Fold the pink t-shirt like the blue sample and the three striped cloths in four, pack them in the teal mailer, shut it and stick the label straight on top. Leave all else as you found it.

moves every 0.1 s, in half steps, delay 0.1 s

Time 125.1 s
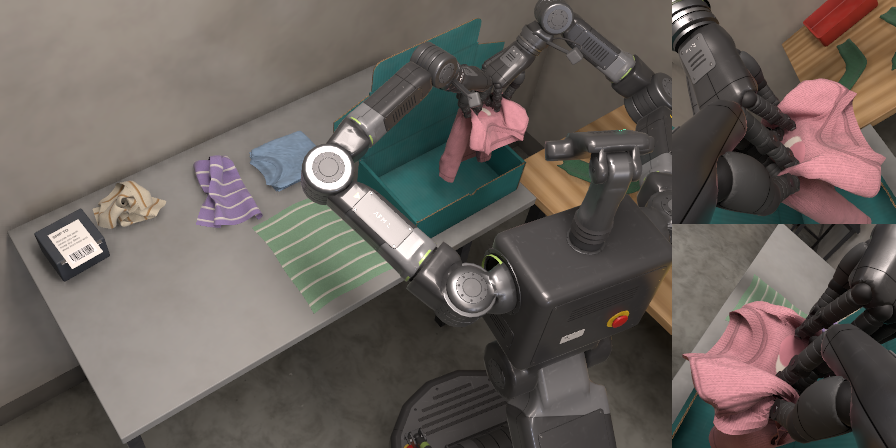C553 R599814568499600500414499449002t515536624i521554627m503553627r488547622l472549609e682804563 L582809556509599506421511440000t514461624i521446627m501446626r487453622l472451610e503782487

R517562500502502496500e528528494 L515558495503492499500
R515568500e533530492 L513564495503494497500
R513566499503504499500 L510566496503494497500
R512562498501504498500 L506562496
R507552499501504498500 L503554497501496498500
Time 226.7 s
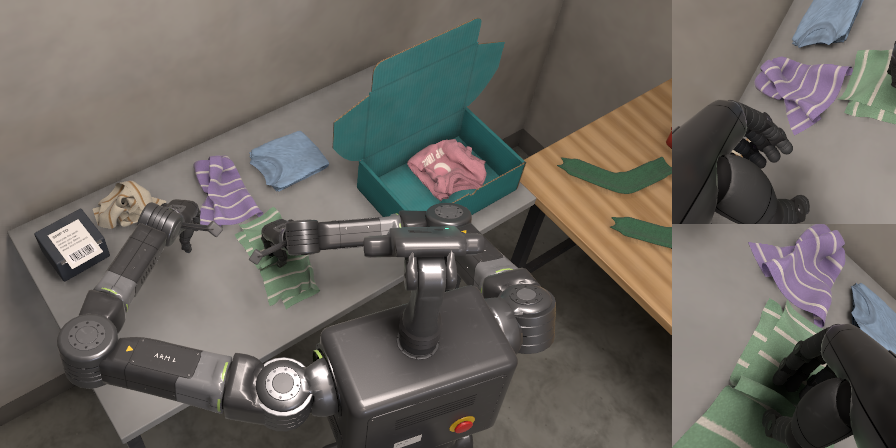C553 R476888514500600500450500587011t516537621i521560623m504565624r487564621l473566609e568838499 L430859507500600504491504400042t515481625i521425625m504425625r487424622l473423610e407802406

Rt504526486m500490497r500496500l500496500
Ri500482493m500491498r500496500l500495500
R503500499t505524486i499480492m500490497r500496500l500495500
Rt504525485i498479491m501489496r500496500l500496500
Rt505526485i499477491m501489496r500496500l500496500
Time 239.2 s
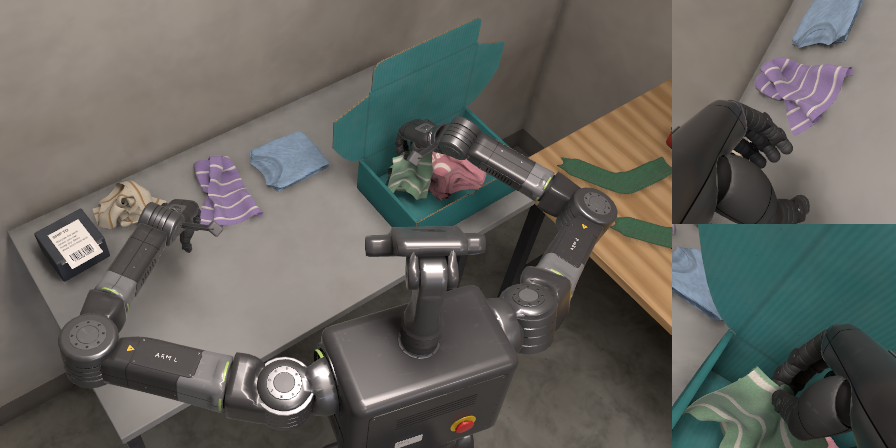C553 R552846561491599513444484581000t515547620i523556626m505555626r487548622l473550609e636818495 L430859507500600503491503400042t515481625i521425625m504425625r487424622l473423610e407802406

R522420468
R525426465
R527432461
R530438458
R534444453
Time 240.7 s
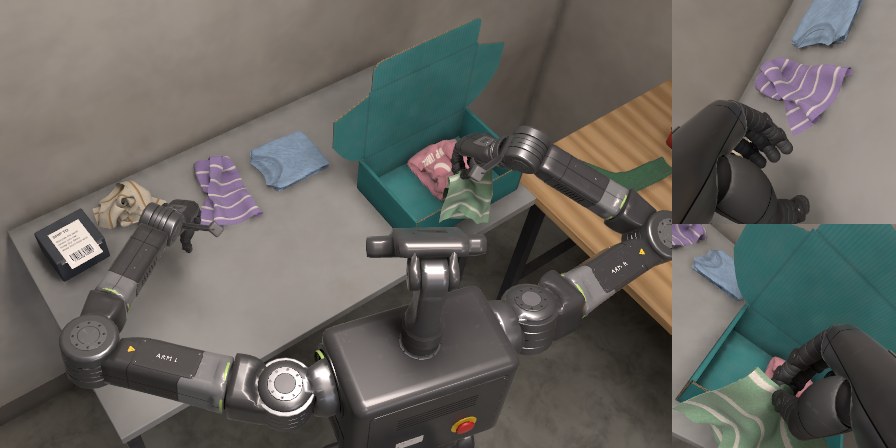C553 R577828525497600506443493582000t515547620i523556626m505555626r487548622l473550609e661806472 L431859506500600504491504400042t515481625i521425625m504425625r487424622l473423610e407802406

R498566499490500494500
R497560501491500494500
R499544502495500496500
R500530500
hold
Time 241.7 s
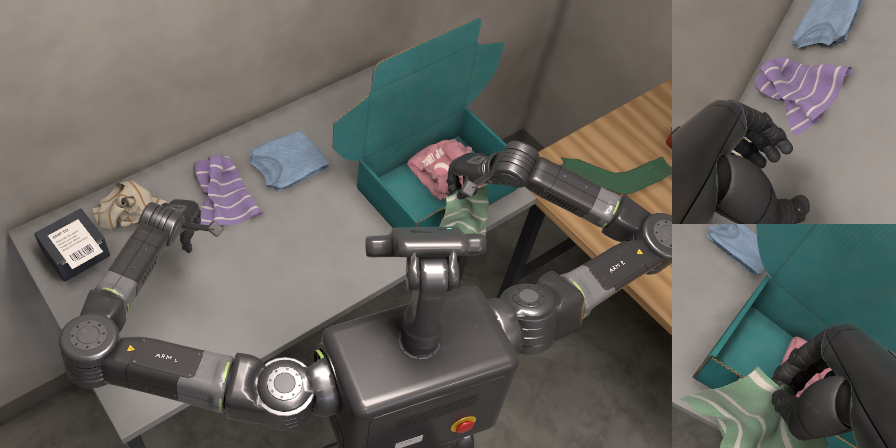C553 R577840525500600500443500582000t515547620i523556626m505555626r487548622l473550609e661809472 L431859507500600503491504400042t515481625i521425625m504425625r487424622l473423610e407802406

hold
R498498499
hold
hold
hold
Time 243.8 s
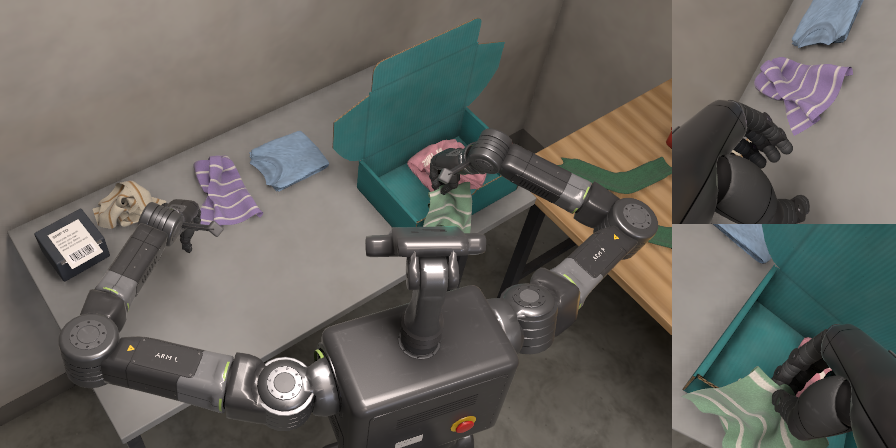C553 R569853539507599490443512581000t516547620i523557626m505555626r487548622l473550609e649814486 L431859507500600503491503400042t515481625i521425625m504425625r487424622l473423610e407802406

R473530534493500495500
R473528534495500496500
R472526536497500497500
R472526538
R472526538500500500500
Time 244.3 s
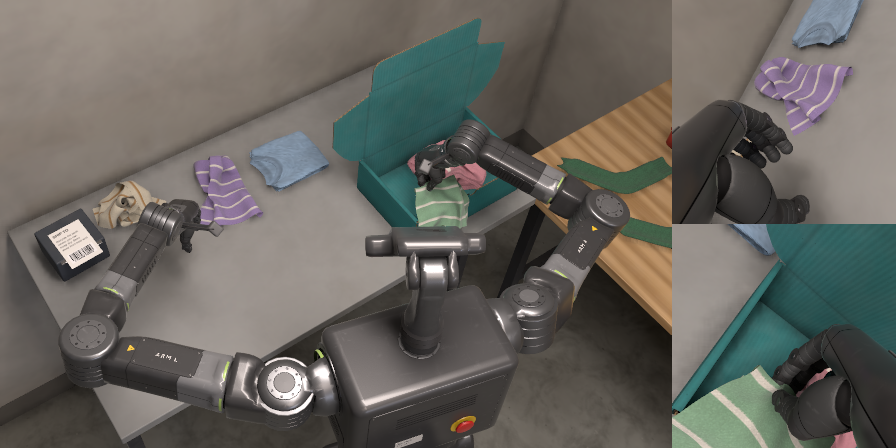C553 R562860548510599486443517581000t516547620i523557626m505555626r487548622l473550609e638818494 L430859507500600503491503400042t515481625i521425625m504425625r487424622l473423610e407802406

R474528537
R475530535
R476530533e465508518
R476530533
R476530533
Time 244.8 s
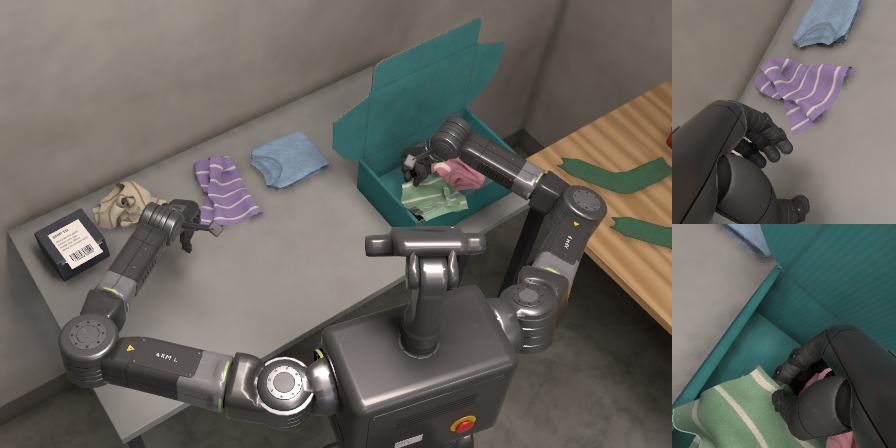C553 R556867556510598486443517581000t516547620i523557626m505555626r487548622l473550609e630821499 L430859507500600504491504400042t515481625i521425625m504425625r487424622l473423610e407801406

R477536530
R479538530
R480538528
R480538528
R480536527504500502500
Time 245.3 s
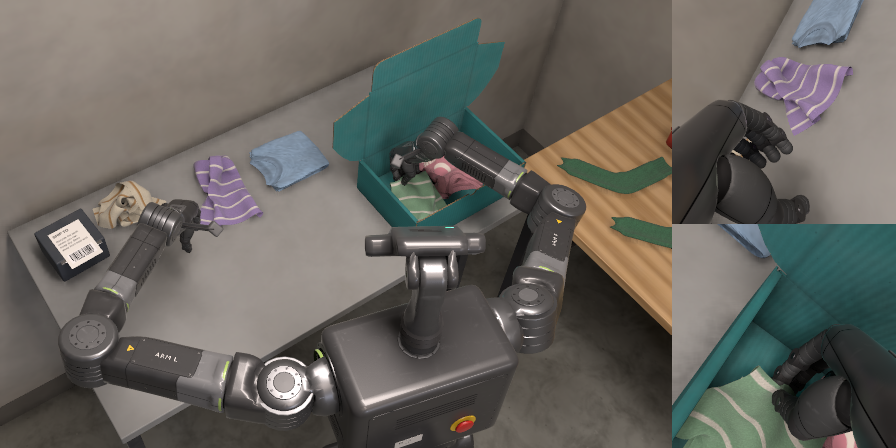C553 R551877564510598486443517581000t516547620i523557626m505555626r487548622l473550609e621825502 L430859507500600503491503400042t515481625i521425625m504425625r487424622l473423610e407801406

R484530524
R486524518506500502500
R491514511
R495508507503500503500
hold
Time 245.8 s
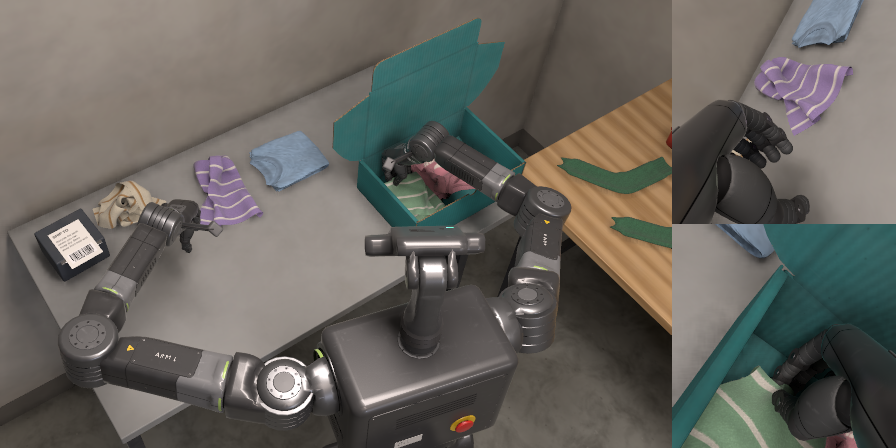C553 R547882569508599489443514581000t516547620i523557626m505555626r487548622l473550609e616828502 L430859507500600503491504400042t515481625i521425625m504425625r487424622l473423610e407801406

hold
hold
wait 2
R501500498504500502500t505528483i496476488m499488493r500502500l499502500
R503500497507500505500t502510495i497490495m499498497r500509501l499505500
R504502495510500508500t500487503i498506499m499509499r500516501l499517500
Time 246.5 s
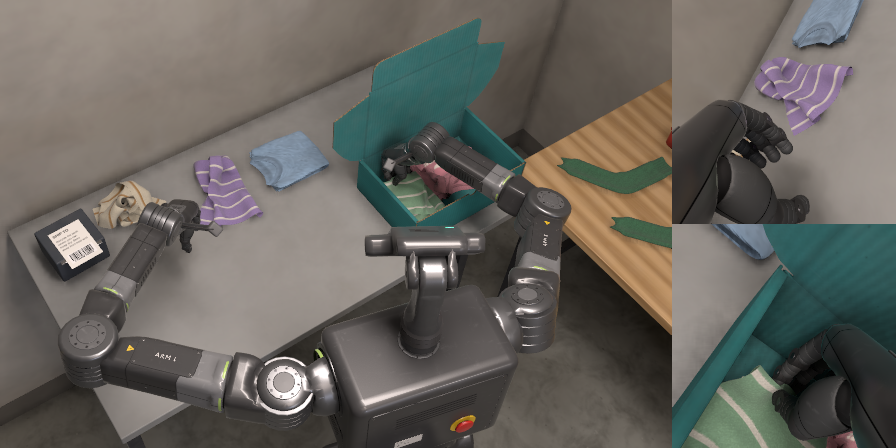C553 R547883569506599492443511581000t515547620i522558626m504557625r487554622l472554609e617829502 L430859507500600503491503400042t515481625i521425625m504425625r487424622l473423610e407801406

R506502496515500511500t500478505i498512500m501513500r500519501l501515500
R506502496519500512500t501474505i499512500m500513500r500512499l500512500
R506502496518500514500t500486502i500508500m500507500l501508500
R504502495513500512500t500496500i500502500m500502500
R503500497510500508500
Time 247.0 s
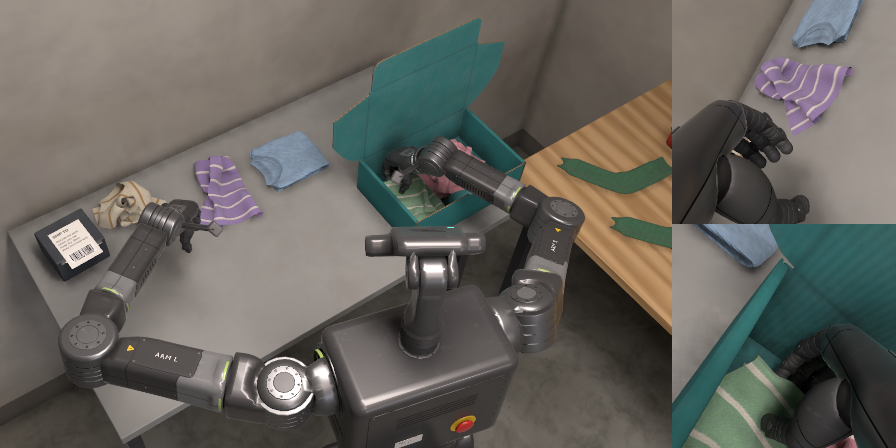C553 R548884569497600504442495582031t515524624i521570626m504570625r487569621l473571610e625832498 L430859507500600503491504400042t515481625i521425625m504425625r487424622l473423610e407801406

R503494499507500505500t500501500
R501486498507500505500e511492500
R501472498509500506500
R501458498512500507500
R502440496510500508500
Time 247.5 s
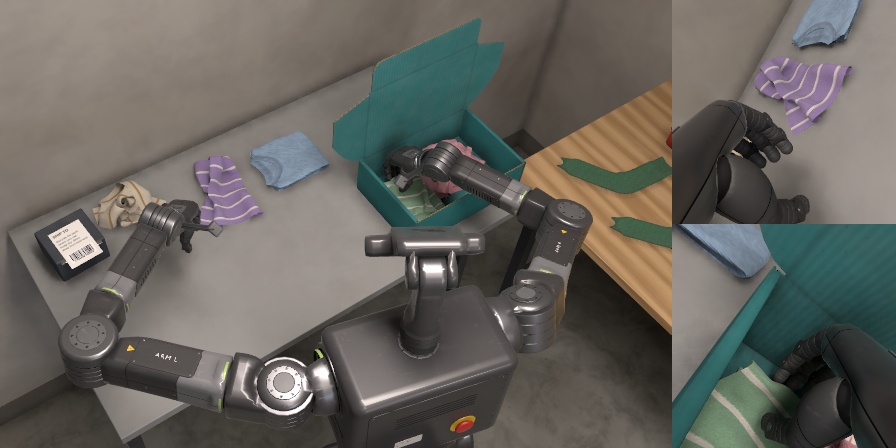C553 R548878569492599512443485581030t515524625i521569626m504569625r487569621l473572610e628830497 L430859507500600503491503400042t515481625i521425625m504425625r487424622l473423610e407802406

R502430494509500506500
R506422485
R508418475
R513414464
R516418455
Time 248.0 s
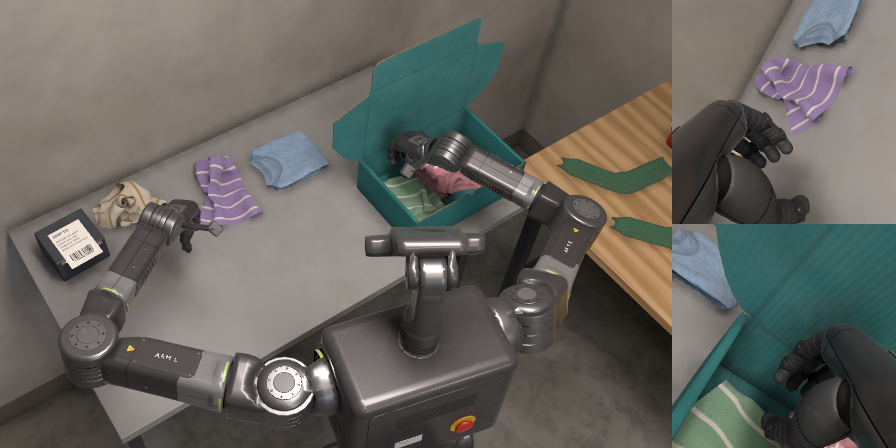C553 R549859564490598515443482580030t515525625i521569626m504569625r487569621l473572610e634825496 L430859507500600503491503400042t515481625i521425625m504425625r487424622l473423610e407802406

R517428448
R515440448
R510456448
R505468446
R497478443e516484492
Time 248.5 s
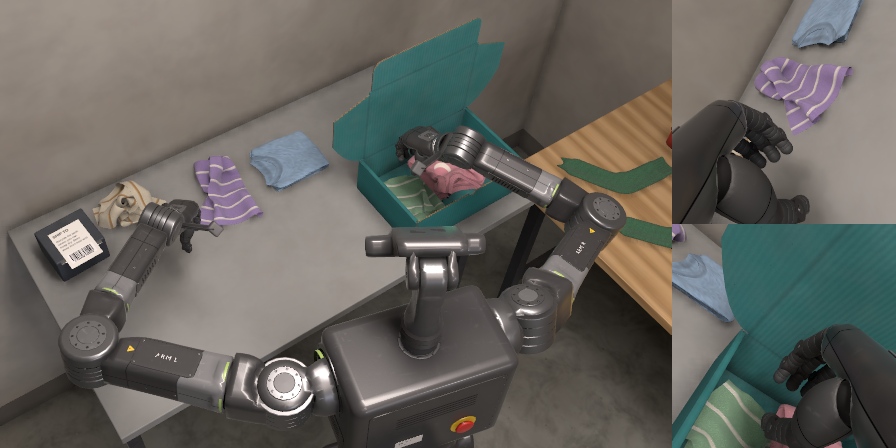C553 R552848553490598515443482580030t515525625i521569626m504569625r487569621l473572610e641820492 L430859507500600503491503400042t515481625i521425625m504425625r487424622l473423610e407802406

R493480439498500499500
R487482432
R480484427
R472486421498500499500
R467488417496500498500
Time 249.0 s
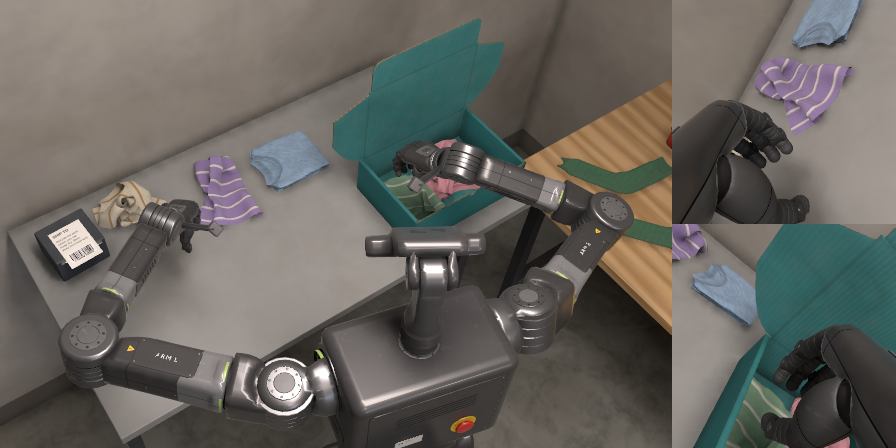C553 R547844534491599514444483581030t515525625i521569626m504569625r487569621l473572610e642818492 L430859507500600503491503400042t515481625i521425625m504425625r487424622l473423610e407802406

R464490414
R465492417496500498500
R468494424
R473496439
R481498458
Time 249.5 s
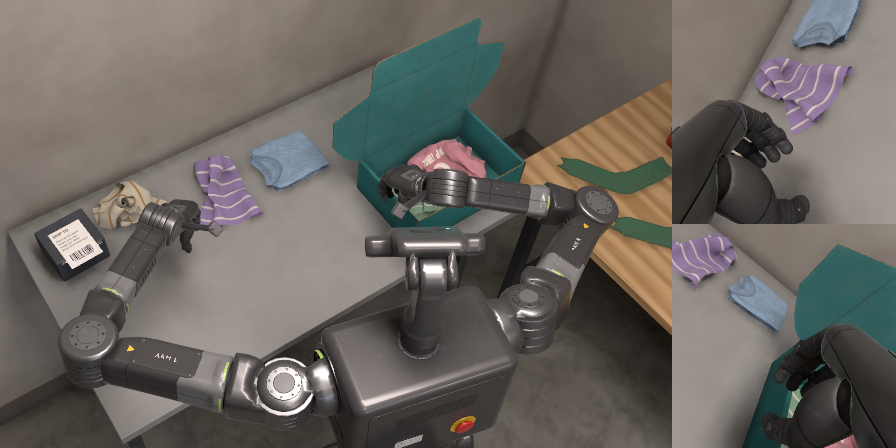C553 R539843518492599512444485581030t515525625i521569626m504569625r487569621l473572610e634819497 L430859507500600503491503400042t515481625i521425625m504425625r487424622l473423610e407802406

R487498473
R495498485
hold
hold
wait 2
R499498502498498499500t500498500i500502500m500502500r500503500l500502500 L507496499t500496500i500503500m500502500r500503500l500501500
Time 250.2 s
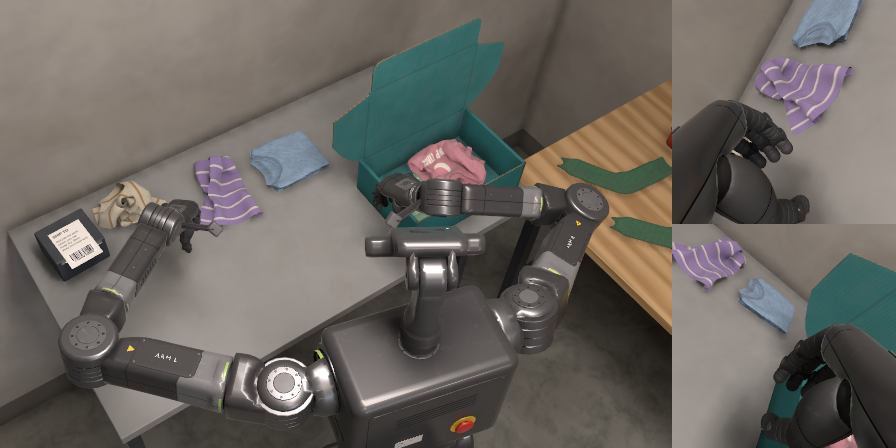C553 R537843514492599512443485581030t515525625i521569626m504569625r487569621l473572610e632819498 L430859507500600503491503400042t515481625i521425625m504425625r487424622l473423610e407802406

R498496504499494497500 L515492500500498500500t500494499i500502500m500501500r500504500l500504500
R494496509499488497500 L531486504t501482496i500509498m500504499
R492496514498484499500 L545482507500496500500t500499500i500501500m500500501r500502500
R489496521496480498500e504490500 L561478510500496500500t501491498i500506499m500503500
R487494527497474497500 L573472511497494501500t499508502i500498501m500501501
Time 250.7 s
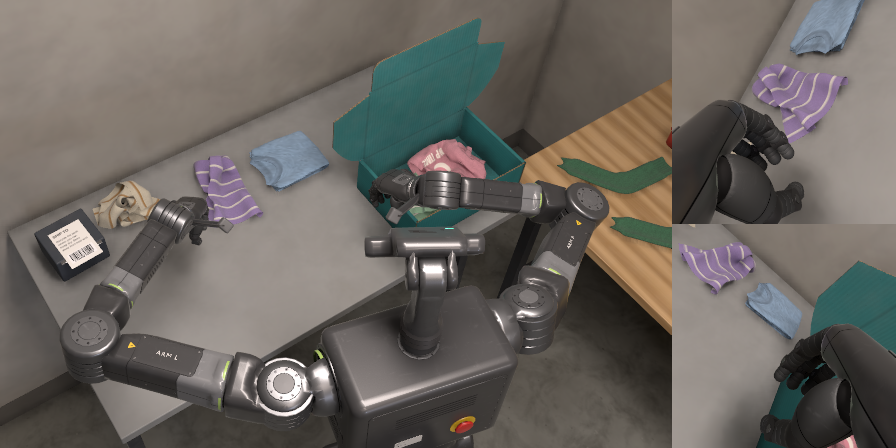C553 R535842517492599509435488575034t515523625i521571626m504571625r487572621l473574610e632818498 L438856508501600503493503400027t515471623i521431625m504427625r487428622l473427610e408800409

R483494530495470496500 L582468512497494501500
R481494531495468496500 L587468514498494499500e516478550
R478492532495468496500 L589468515498494499500t500503500e519476553
R478492532497468497500 L589468515498494499500e524476557
R479492530498468495500 L588466512500494500500e531476562
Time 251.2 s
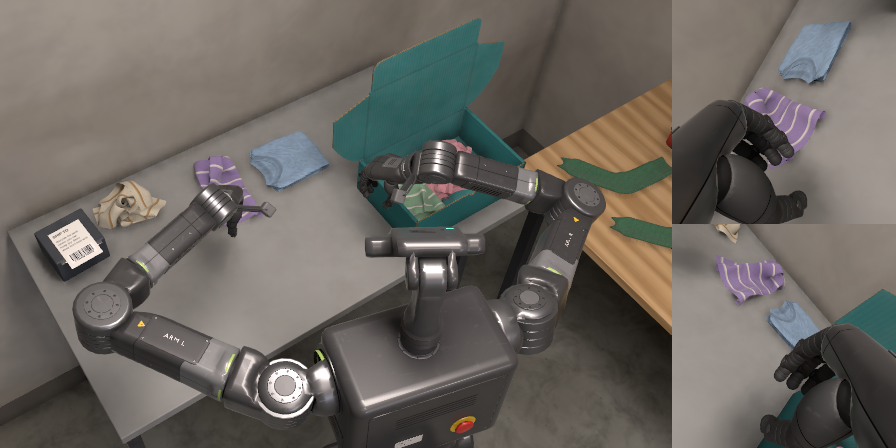C553 R530841526495600503416494554034t515523625i521571626m504571625r487572621l473574610e628817500 L461849512501600501499501400034t515477624i521429625m504429626r487429622l473427610e413796421

R479492530498466495500 L588466512500494500500e533472561
R482496529498468495500 L586468511497494501500
R482494529498470495500 L582470512498494499500
R484494524500476496500 L569474511498494499500
R486494518499480497500 L553478507
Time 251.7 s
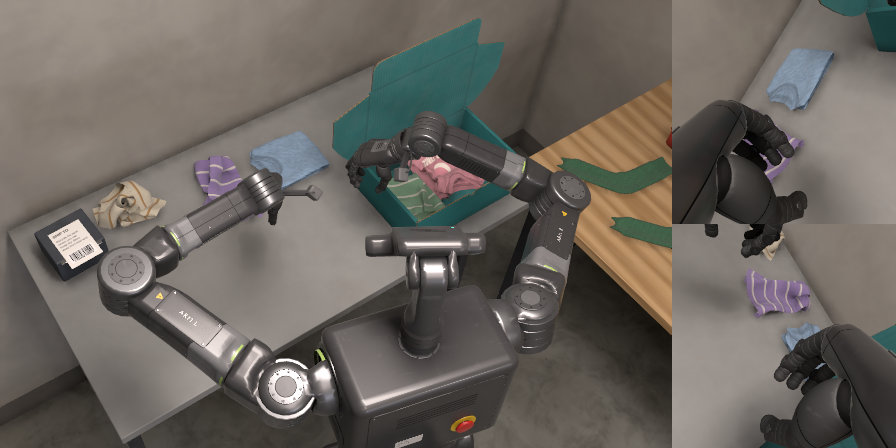C553 R526841533499600500406499533034t515523625i521571626m504571625r487572621l473574610e620816504 L479842514500600500504500400034t515478624i521429625m504429626r487429622l473427610e421790435

R491496511501486498500 L535484504500498500500
R495496507501492498500 L522490500
L511494500
R499498497500498500500
hold
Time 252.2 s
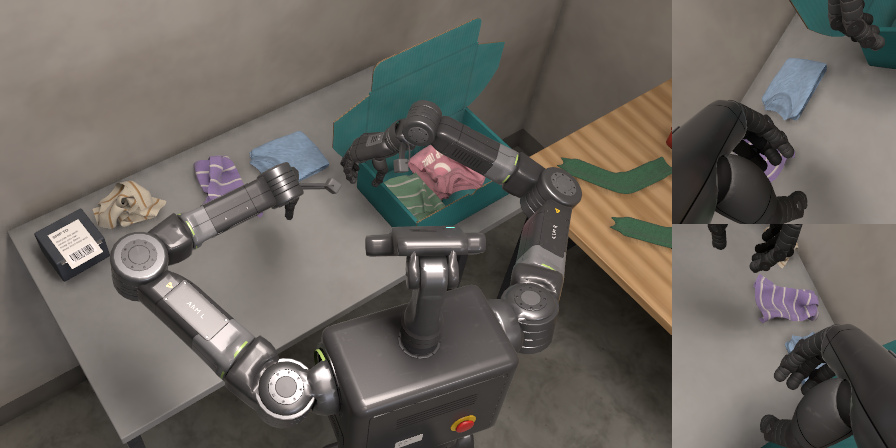C553 R525840535500600500403500526034t515523625i521571626m504571625r487572621l473574610e618815505 L484840515500600500505500400034t515478624i521429625m504429626r487429622l473427610e424788439

hold
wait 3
L497500497
hold
hold
hold
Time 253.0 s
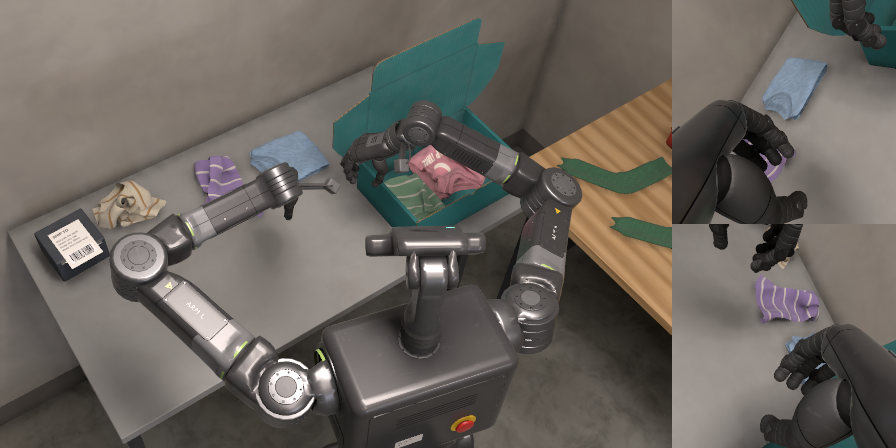C553 R525840535500600500403500526034t515523625i521571626m504571625r487572621l473574610e618816505 L484840515500600500505500400034t515478624i521429625m504429626r487429622l473427610e424789439

hold
B501495500
B501487500
L504498500 B502477500
B504468500
B505459500
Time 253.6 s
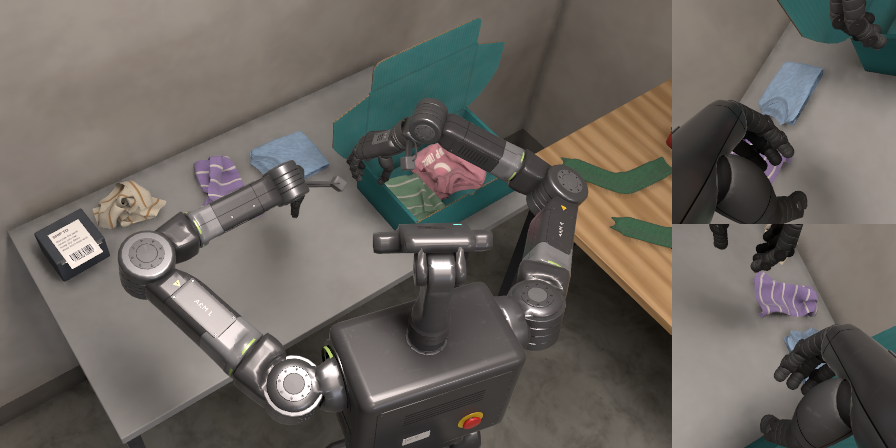C553 R532840538501600500403500526034t515523625i521571626m504571625r487572621l473574610e626816509 L491840518501600500505500400034t515478624i521429625m504429626r487429622l473427610e432788443

B505452500
B506446501
B506442501
B506439500
B507436500
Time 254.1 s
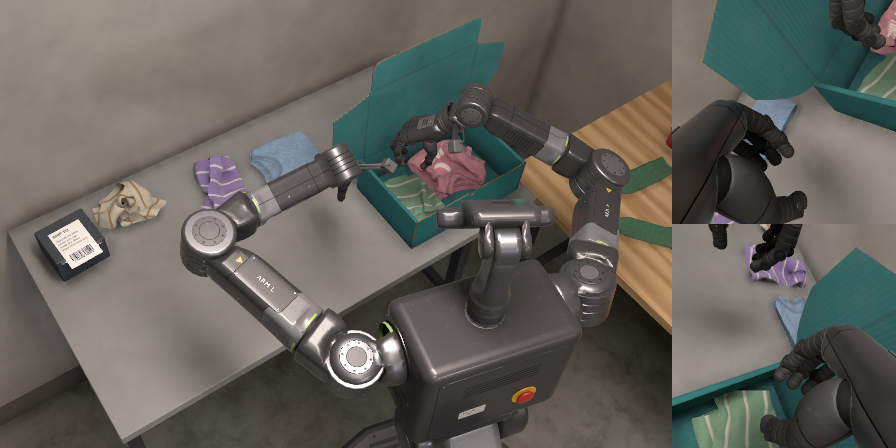C553 R562840553500600500403500525034t515523625i521571626m504571625r487572621l473574610e652816522 L521840533500600500505500400034t515478624i521429625m504429626r487429622l473427610e458789455

B508435500
B507436500
B507437500
B506442501
B506448501
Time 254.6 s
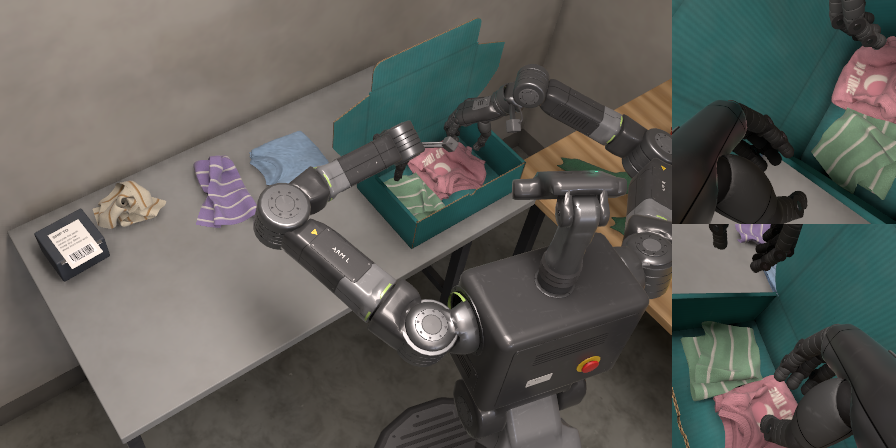C553 R592840568500600500403500525034t515523625i521571626m504571625r487572621l473574610e682816537 L551841548500600500505500400034t515478624i521429625m504429626r487429622l473427610e488788470

B505453500
B504460500
B503469500
B503478500
B502487500
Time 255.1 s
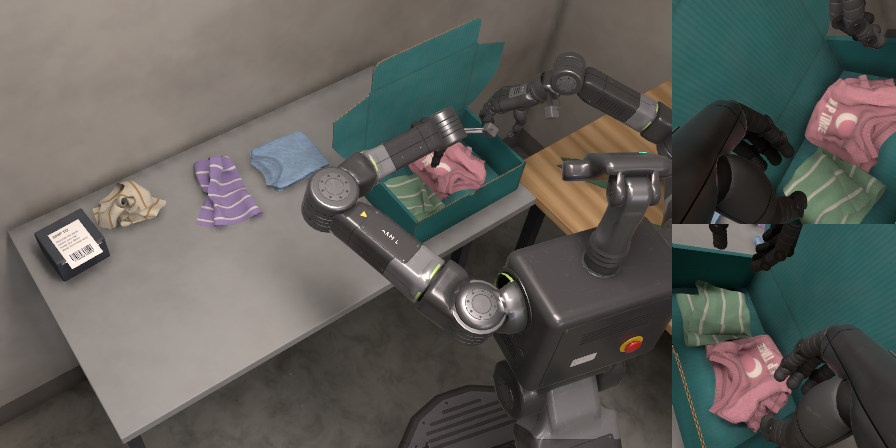C553 R607840575500600500403500525034t515523625i521571626m504571625r487572621l473574610e699816546 L566840556500600500505500400034t515478624i521429625m504429626r487429622l473427610e506789479

hold
hold
hold
hold
hold
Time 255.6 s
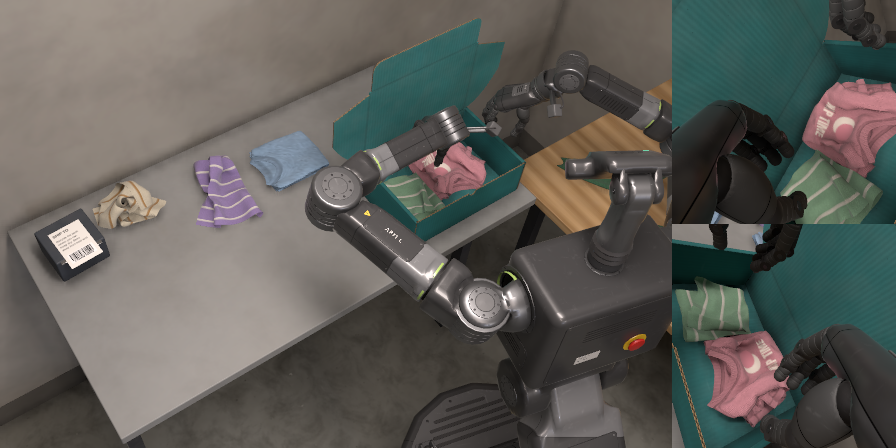C553 R607840575500600500403500525034t515523625i521571626m504571625r487572621l473574610e701816546 L566840556500600500505500400034t515478624i521429625m504429626r487429622l473427610e507789479

hold
hold
hold
R496502498 L502502501
R494506500 L505508504
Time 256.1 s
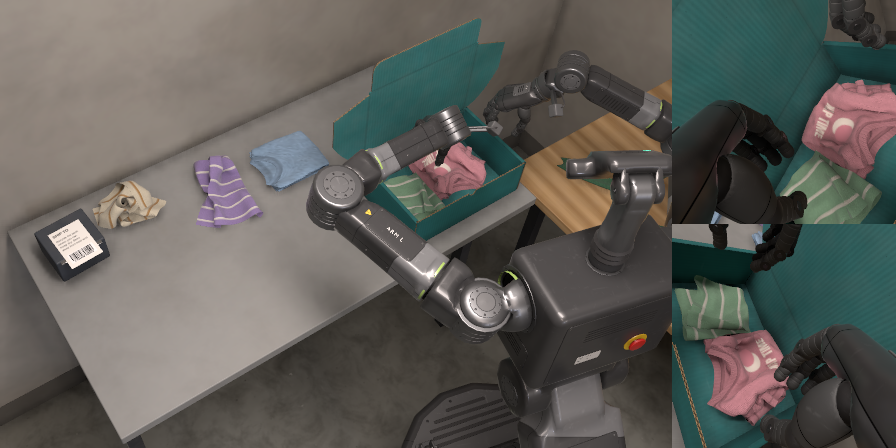C553 R607841576500600500403500525034t515523625i521571626m504571625r487572621l473574610e701816546 L567841556500600500505500400034t515478624i521429625m504429626r487429622l473427610e507789480

R488516502 L513518512500498500500
R483526504499500497500 L517526518500496500500
R476538505 L524536525500496500500
R473546508500500496500 L525546528500494500500
R474554506 L525554528
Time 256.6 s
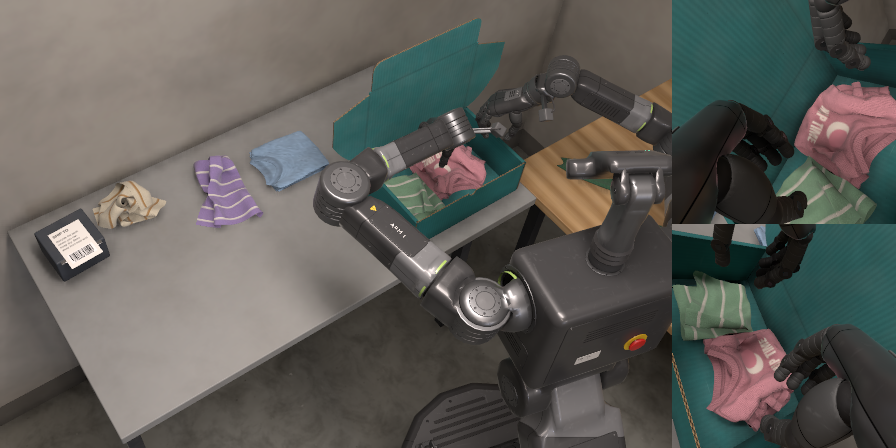C553 R603848577502600499403502525034t515523625i521571626m504571625r487572621l473574610e696819547 L571848561500600500508500400034t515478624i521429625m504429626r487429622l473427610e512792486

R476558505 L522558524502496501500
R483560504501500498500 L520558521502496501500e527528530
R488562502 L515560517e522528524
R496564500 L510562513e517532518
R500568500 L507566509
